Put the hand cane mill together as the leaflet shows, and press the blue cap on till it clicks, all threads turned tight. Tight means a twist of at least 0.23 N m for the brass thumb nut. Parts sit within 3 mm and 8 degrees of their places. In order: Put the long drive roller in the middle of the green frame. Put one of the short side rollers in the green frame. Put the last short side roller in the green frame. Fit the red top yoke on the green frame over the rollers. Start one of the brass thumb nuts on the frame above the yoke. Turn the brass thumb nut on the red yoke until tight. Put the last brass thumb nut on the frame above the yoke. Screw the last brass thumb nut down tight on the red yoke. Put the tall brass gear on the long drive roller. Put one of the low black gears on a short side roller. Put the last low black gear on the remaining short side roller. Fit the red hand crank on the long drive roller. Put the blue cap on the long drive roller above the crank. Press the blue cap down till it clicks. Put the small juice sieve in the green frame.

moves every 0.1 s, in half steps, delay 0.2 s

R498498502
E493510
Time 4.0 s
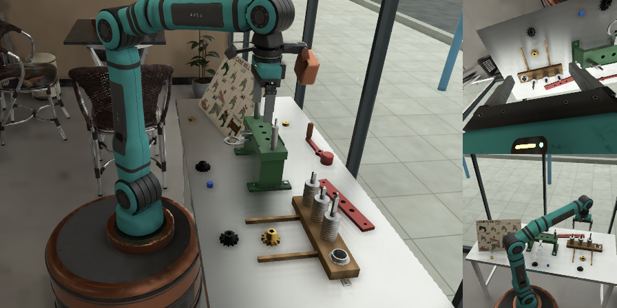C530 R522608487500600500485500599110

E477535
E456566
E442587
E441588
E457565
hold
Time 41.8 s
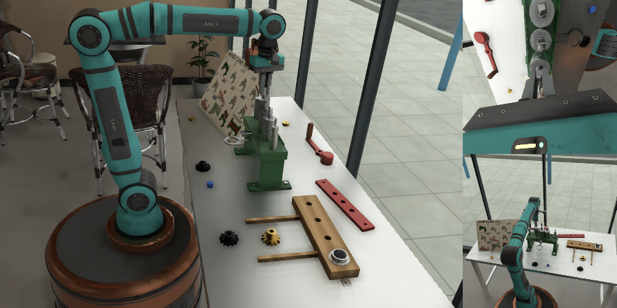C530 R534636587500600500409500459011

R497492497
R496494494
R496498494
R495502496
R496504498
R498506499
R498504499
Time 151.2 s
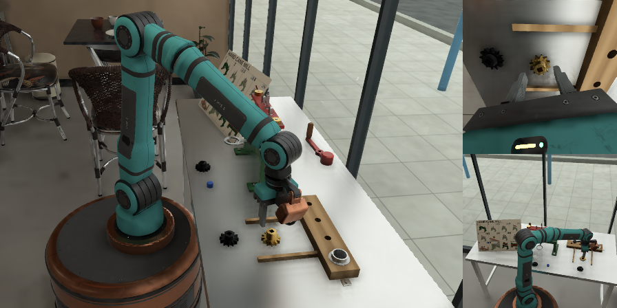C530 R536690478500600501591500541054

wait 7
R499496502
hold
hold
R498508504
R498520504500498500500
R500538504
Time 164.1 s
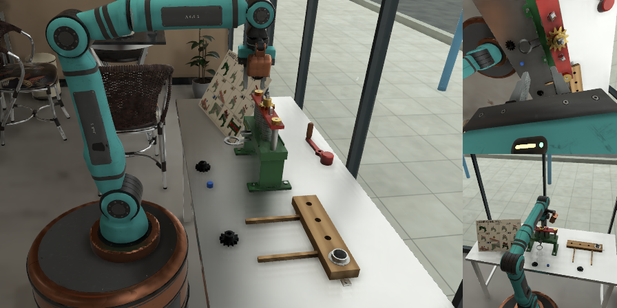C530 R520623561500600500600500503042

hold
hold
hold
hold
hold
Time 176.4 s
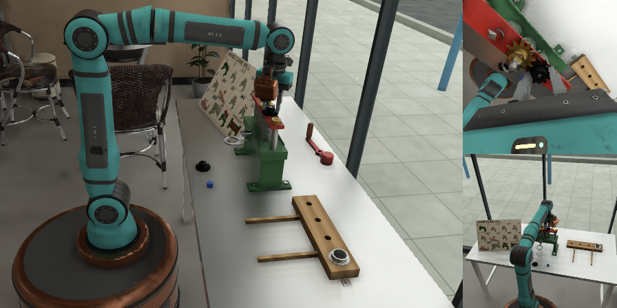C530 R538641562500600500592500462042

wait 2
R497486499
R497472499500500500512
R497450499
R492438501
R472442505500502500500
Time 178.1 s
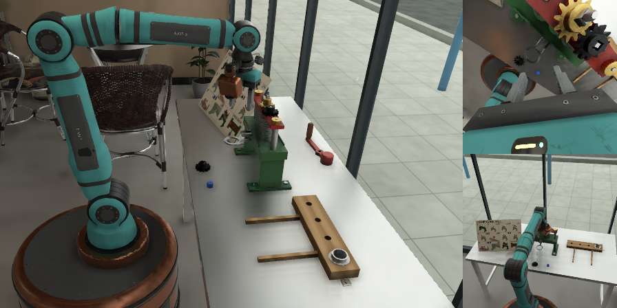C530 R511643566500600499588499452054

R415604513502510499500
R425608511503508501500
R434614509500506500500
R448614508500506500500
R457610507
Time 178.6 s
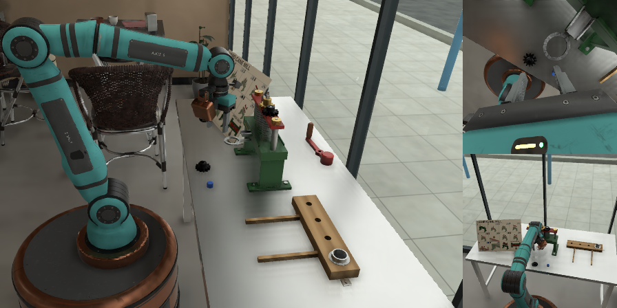C530 R493666569500600500584500445054

R465594505500504500500
R473578504
R482554503500502500500
R488536501
R493516500
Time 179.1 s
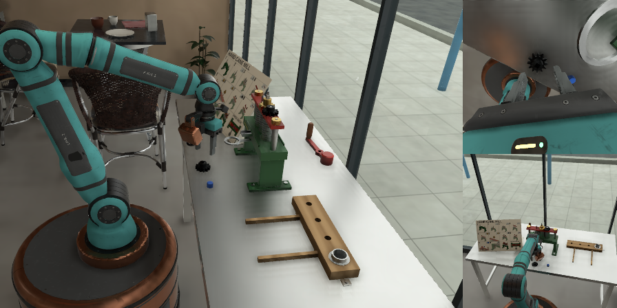C530 R485687571500600500582500443054

hold
hold
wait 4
R498508501
R498518501501502502500
R498534501
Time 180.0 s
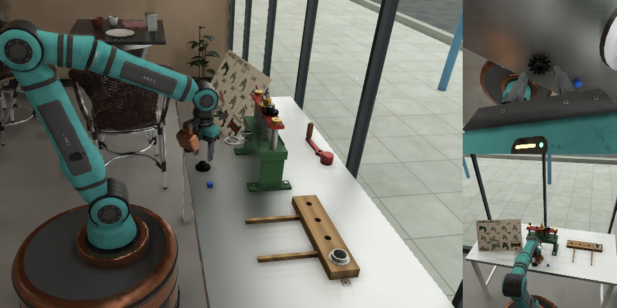C530 R483693571500600500582500442054

R498540501
R498538501
R500526500
R499514498
hold
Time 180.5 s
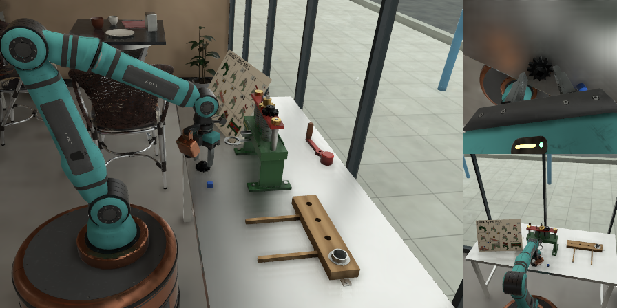C530 R483700571499600500581501441054

R497500500
hold
R498498501500500500462
hold
hold
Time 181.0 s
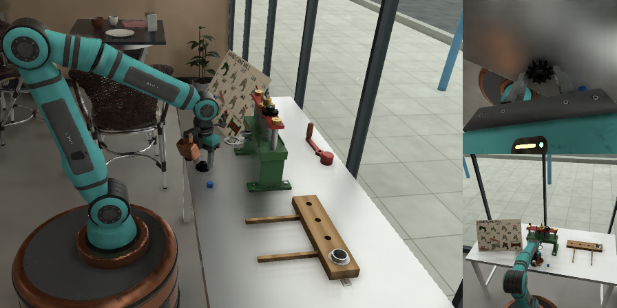C530 R483702571499600500581501441054

hold
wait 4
R499484498
R500468500
R503436500502498499500
R510412503
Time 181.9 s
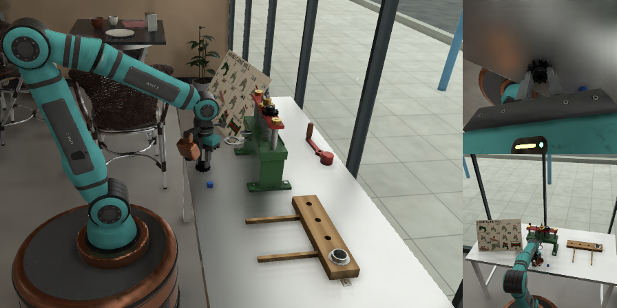C530 R483701571499600500581501441028

R522386506500496500500
R534374510500494500500
R544370513
R548370513500494500500
R552374516499492498500
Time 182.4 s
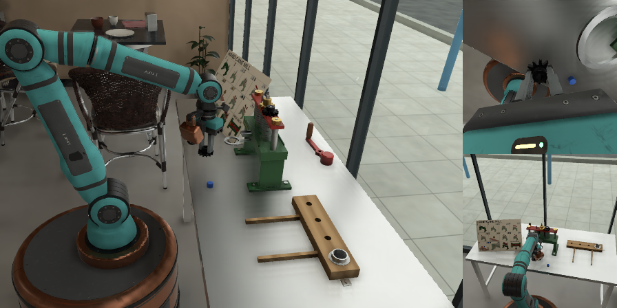C530 R486683572499600500582501443028

R560378518499490498500
R568384520500488500500
R575388522500488500500
R580392524500488500500
R581394525502488499500
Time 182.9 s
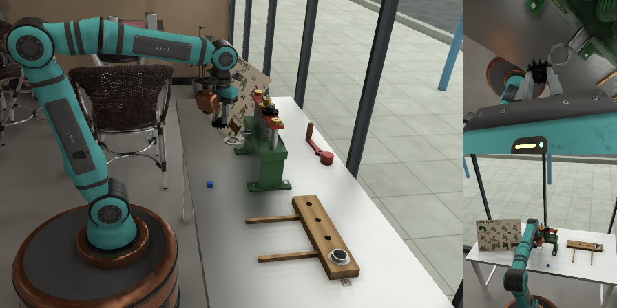C530 R498657576500600500586500448028

R584394524502486499500
R586398525502486499500
R589410525499486498500
R588428527499486498500
R581454525499486498500
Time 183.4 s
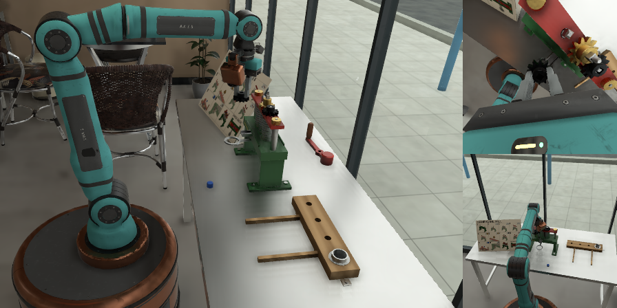C530 R516634581499600500590501457028

R570480522500488500500
R546514514
R524536508
R507542502
R500532500
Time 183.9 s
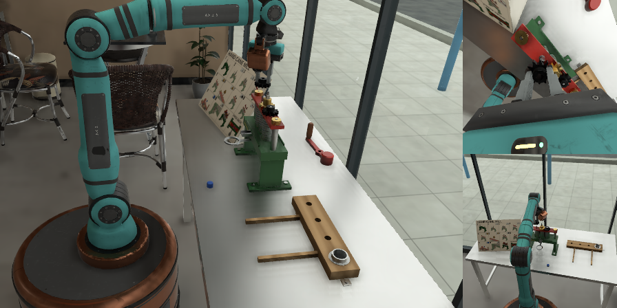C530 R533626586499600500594500466028

R497518499
hold
hold
hold
hold
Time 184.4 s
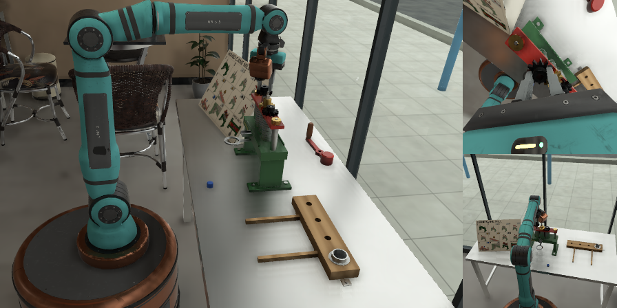C530 R534632586500600500594500466028

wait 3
R497498499
R497502499
R497506499
R497508499
R497508499
R497508499
R497508499
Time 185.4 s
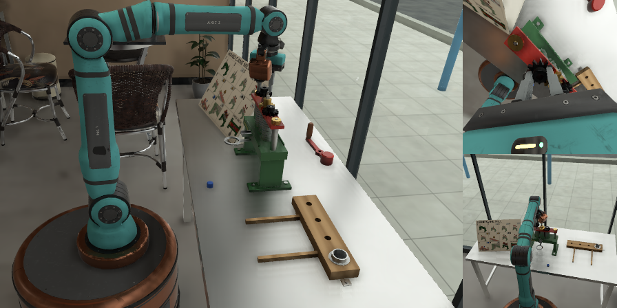C530 R534634586500600500594500466028

R497510499
R498510501
R500510500
R500510500
R497510499
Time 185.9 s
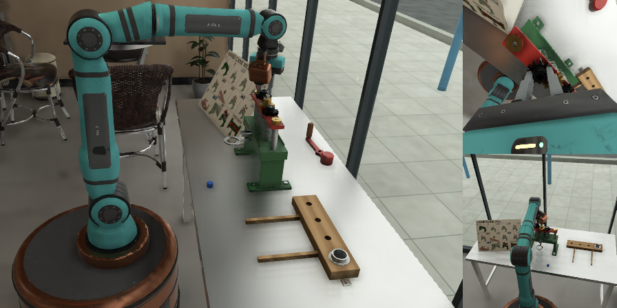C530 R534636586500600500594500466028

R497510499502500499500
R497508499
R497508499
R497506499
hold
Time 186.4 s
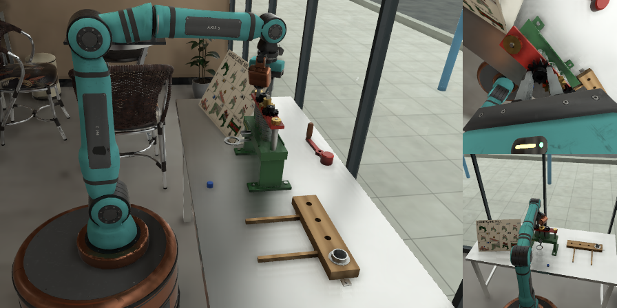C530 R534639586500600500594500466028

hold
hold
R498498501500500500514
hold
hold
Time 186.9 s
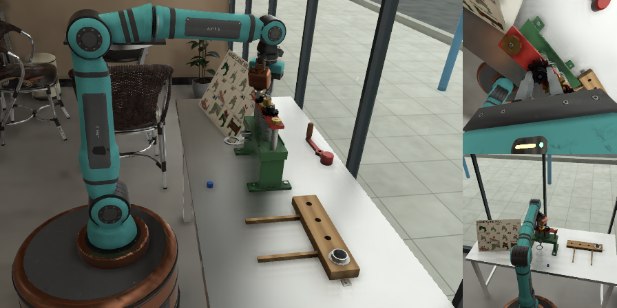C530 R534640586500600501594500466028

hold
R499498498
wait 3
R497486499
R497470499500500500516
R500448500
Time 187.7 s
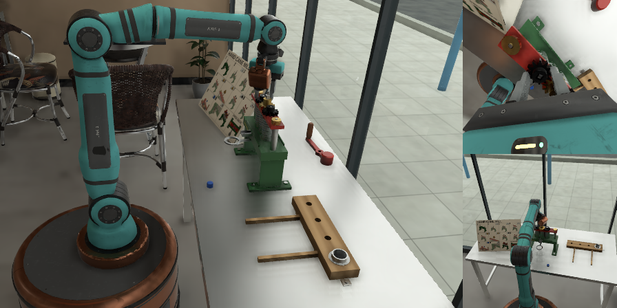C530 R534640586500600501594501466042

R505436502
R527444509500492500500
R553464517500484500500
R583500525500476500500
R600530531500472500500
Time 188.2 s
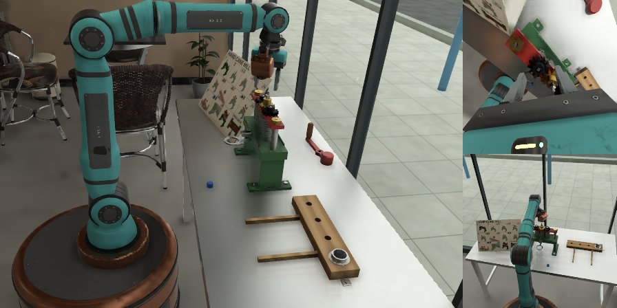C530 R536630587500600500595500468058

R601562532499472498500
R593586529500474498500
R582600525500478498500
R578606522500480500500
R577608523500480500500
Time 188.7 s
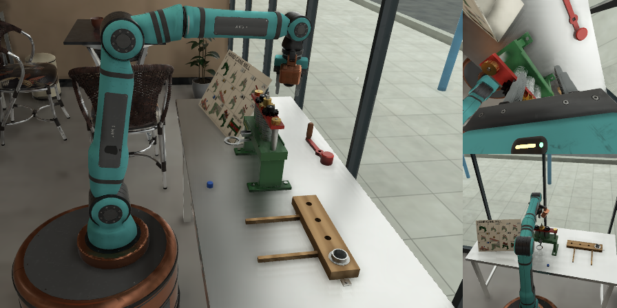C530 R557640593500600500599500487058

R578608523500478498500
R578608523500478498500
R577608522502478498500
R576608523502480498500
R577608523500480498500
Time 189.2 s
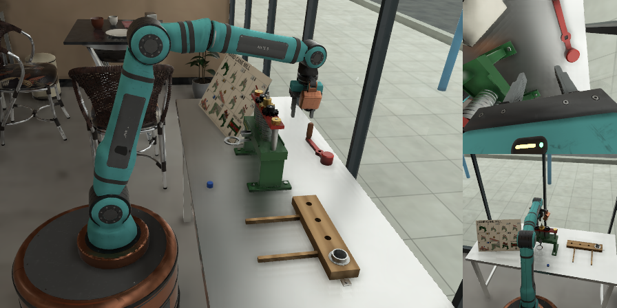C530 R574664598500600500600500503058

R574604524500480498500
R570598521500480500500
R558584516500484500500
R549568512500488500500
R533546510500492498500
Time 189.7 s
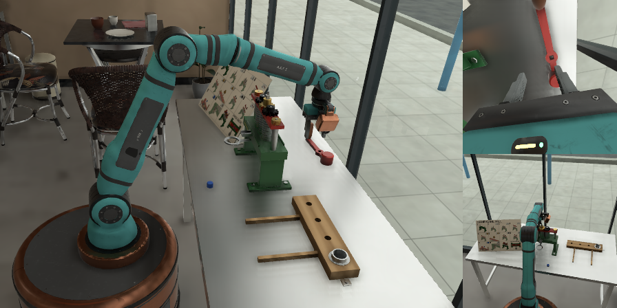C530 R590687603499600500598501518058

R523528507500494498500
R510514502
hold
hold
hold
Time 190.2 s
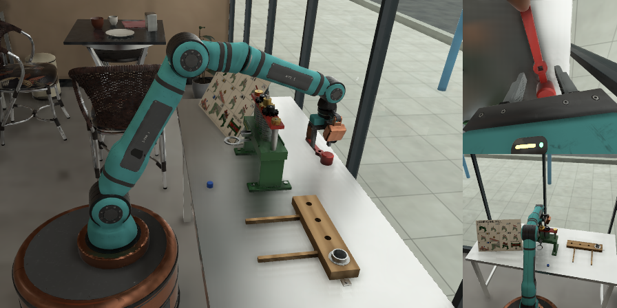C530 R596696605500600500597500523058

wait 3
R500506500
R500518502
R500532502
R498540500
R498536500
R498526500
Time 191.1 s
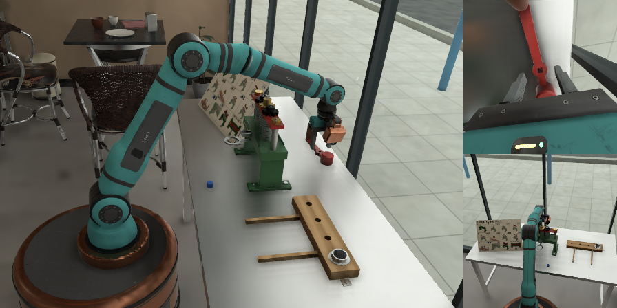C530 R597699605500600500597500523058

R498512500
hold
R499498498
R500498498500498500462
hold
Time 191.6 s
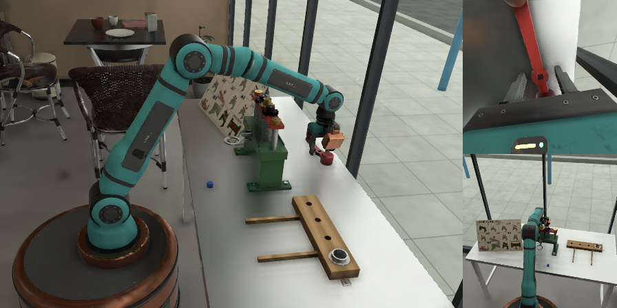C530 R596704605500600500597500523058

hold
R498496500
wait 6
R499482498
R499466498
R495440497500496500500
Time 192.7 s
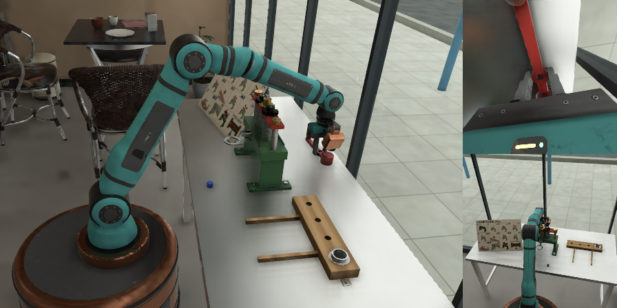C530 R597705605500600500597500524031

R489420495502488500500
R480406491502474500500
R473404486501464498500
R467408484500456500500
R466414483500454500500
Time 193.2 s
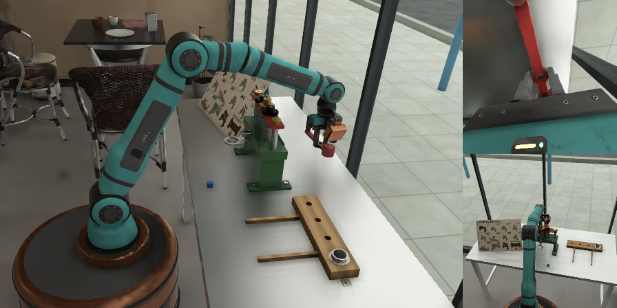C530 R595693605500600500595500530031

R466414482500454500500
R467412482500454500500
R466410483500454500500
R466412482500454500500
R468414483500454500500
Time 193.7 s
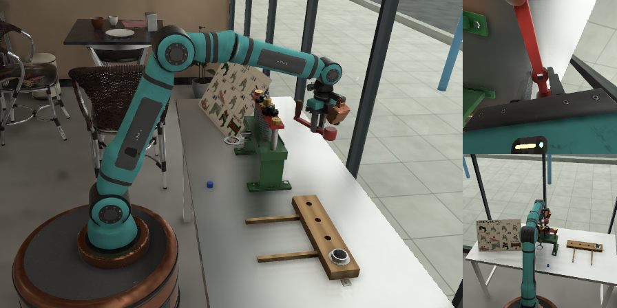C530 R588675601500600500580500560031

R467414482500454500500
R466412482500454500500
R467412483500454500500
R465412482500454500500
R465412483500454500500
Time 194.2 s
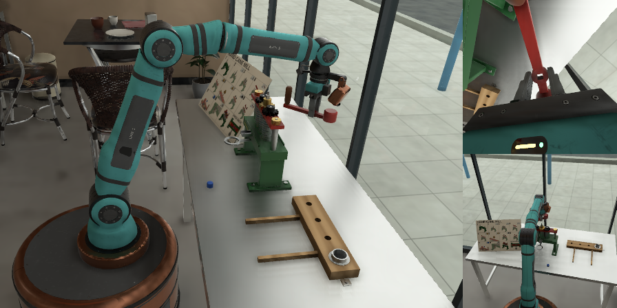C530 R582657598500600500555500584031

R466412483500454500500
R467412481500454500500
R465416481500454500500
R467422481500454500500
R467430483500454500500
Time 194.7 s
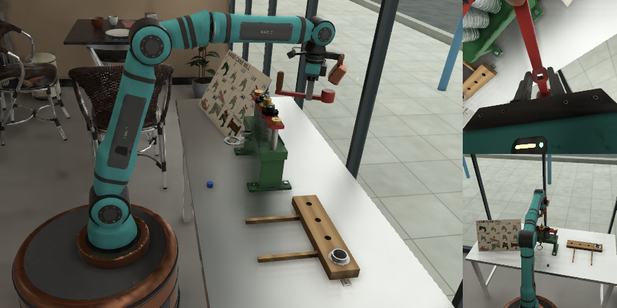C530 R575640594500600500523500597031

R466436483500454500500
R466440483500454500500
R465446482500452500500
R464452481500452500500
R465462483500454500500
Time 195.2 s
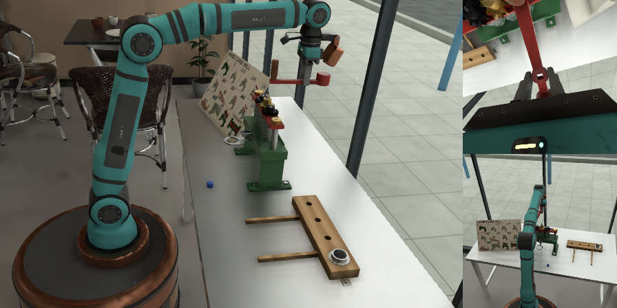C530 R568626591500600500491500600031

R466474482500454500500
R466484484500454500500
R466490483500454500500
R466494482500454500500
R467494482499454502500
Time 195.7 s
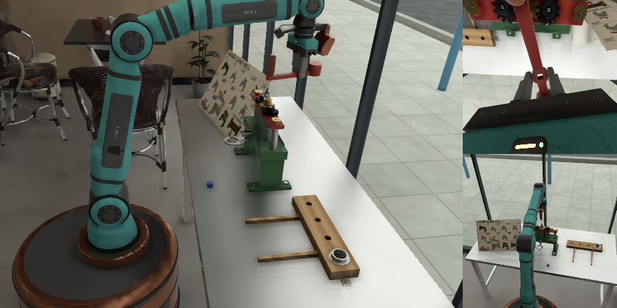C530 R561619587500600500454500589031

R466494483499454502500
R466492482500456500500
R467494482500454500500
R464492481500454500500
R466494483500454500500
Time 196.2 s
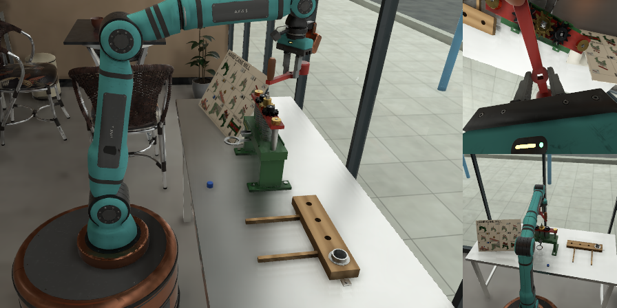C530 R554618583500600500426500568031

R467494484500454500500
R467494483500454500500
R464494482500454500500
R465494482500454500500
R465494484500454500500
